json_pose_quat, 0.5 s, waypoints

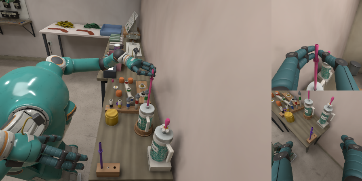R 202 -361 305, 70 26 -67, 53 -81 25, 126, tips 0 -75 146, 12 74 147, -12 74 147. L 555 -74 379, 50 -86 -3, -87 -50 0, 5, tips 0 11 145, 12 -12 146, -12 -11 147. Base. Camera 293 -660 718, 26 78 -57, 96 -25 9
{"right": {"position": [0.202, -0.361, 0.305], "rotation": [0.003, -0.860, -0.308, -0.408], "gripper": 0.126, "thumb": [0.000, -0.075, 0.146], "index": [0.012, 0.074, 0.147], "middle": [-0.012, 0.074, 0.147]}, "left": {"position": [0.555, -0.074, 0.379], "rotation": [0.348, 0.620, -0.358, 0.605], "gripper": 0.005, "thumb": [0.000, 0.011, 0.145], "index": [0.012, -0.012, 0.146], "middle": [-0.012, -0.011, 0.147]}, "base": [0.000, 0.000, 0.000]}

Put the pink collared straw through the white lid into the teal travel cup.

{"left": {"position": [0.556, -0.082, 0.278], "rotation": [0.332, 0.629, -0.370, 0.597], "gripper": 0.000, "thumb": [0.000, 0.002, 0.141], "index": [0.012, -0.005, 0.144], "middle": [-0.012, -0.002, 0.143]}}
